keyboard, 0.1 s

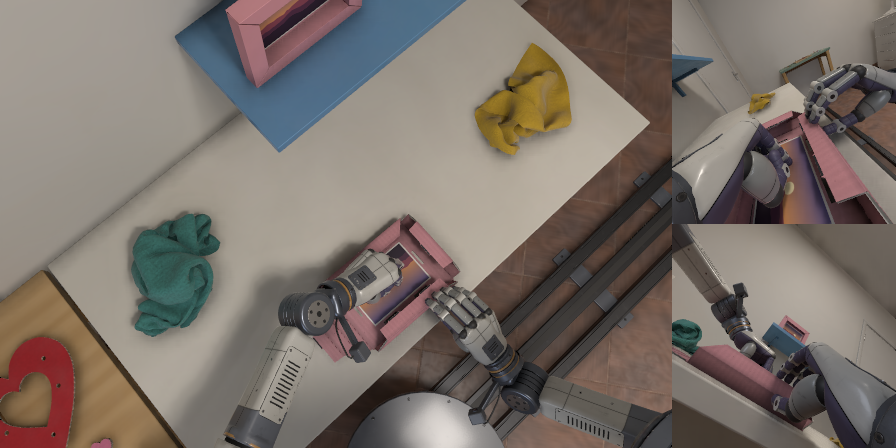R 180 997 98, -67 32 67, -23 -95 23, 23, tips 14 28 124, 21 65 126, 4 66 126, -12 64 121, -27 61 109. L 111 1022 144, 41 91 6, -67 35 -66, 0, tips 21 -44 80, 17 -49 125, 6 -44 74, -10 -40 66, -23 -39 60. Base. Camera 1816, 0 97 24, 100 0 0

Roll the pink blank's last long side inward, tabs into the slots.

R> r1 z2 thumb -1 -2 0 index 0 1 0 middle 0 1 0 ring 0 1 0 L> f1
